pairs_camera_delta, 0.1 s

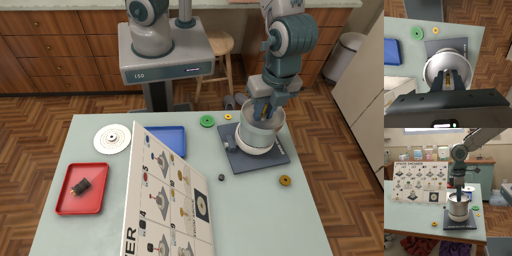R 183 -35 637, -1 60 80, 98 -17 14, 23. Base. Camera 627, 1 -61 -80

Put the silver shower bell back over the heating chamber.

position x=+1 y=+0 z=-1 rotation rx=+1.2 ry=-0.3 rz=+0.3 grip=-22 | base forward=+0 left=+0 turn_left=+0.0
